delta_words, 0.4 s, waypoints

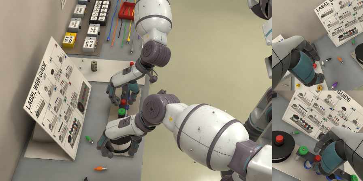R -25 1117 1183, 1 100 0, -100 1 9, 33, tips 21 31 153, 34 85 154, 9 84 154. L -26 1013 841, 0 100 1, 100 0 -8, 44, tips 21 -26 153, 30 -90 155, 6 -90 154. Base. Camera 2088, 1 67 74, 100 -2 0

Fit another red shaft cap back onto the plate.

R right 2 up 23 away 8 close 2t500501500i500499501m500499500 L right 0t500501500i500501500m500500500 B500500500
